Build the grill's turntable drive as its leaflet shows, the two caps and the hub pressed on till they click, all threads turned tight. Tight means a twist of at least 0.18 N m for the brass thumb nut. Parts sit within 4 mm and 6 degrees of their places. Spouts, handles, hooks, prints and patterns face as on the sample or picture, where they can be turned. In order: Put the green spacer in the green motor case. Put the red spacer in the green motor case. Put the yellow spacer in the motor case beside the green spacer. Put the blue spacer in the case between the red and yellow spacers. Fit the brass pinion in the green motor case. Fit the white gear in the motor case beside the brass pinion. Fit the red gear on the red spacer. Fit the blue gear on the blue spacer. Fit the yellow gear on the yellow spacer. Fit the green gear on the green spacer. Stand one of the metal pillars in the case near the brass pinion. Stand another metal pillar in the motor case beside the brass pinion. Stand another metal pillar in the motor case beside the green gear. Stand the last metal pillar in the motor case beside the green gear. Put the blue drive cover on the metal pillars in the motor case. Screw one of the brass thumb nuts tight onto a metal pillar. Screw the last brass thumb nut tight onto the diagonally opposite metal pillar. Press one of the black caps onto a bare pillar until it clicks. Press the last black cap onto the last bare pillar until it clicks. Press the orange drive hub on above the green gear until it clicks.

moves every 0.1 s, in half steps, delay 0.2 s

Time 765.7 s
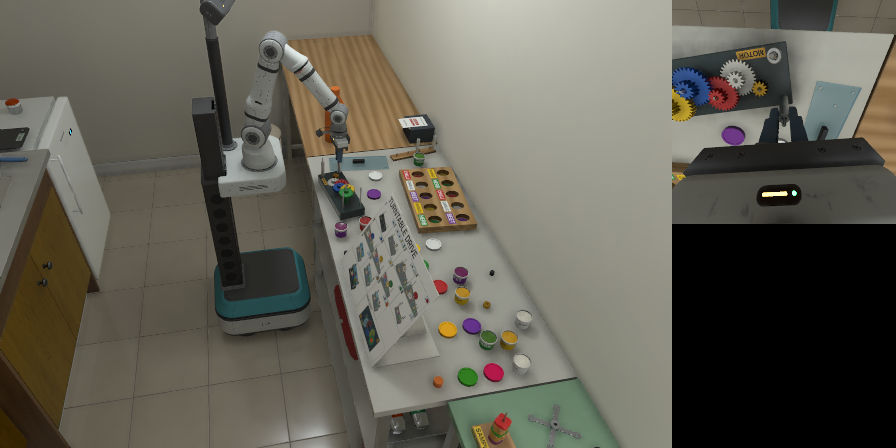C542 R508841728500600500469500595014e444715738

hold
R500500500
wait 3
R500500500500500500510
R500502500500500500509
hold
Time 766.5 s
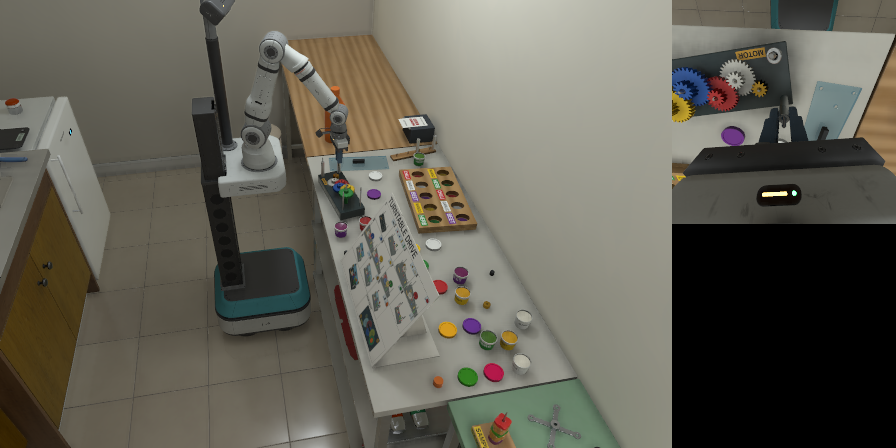C542 R508842728500600500469500595014e444715738

hold
hold
hold
R500492500
R500478500
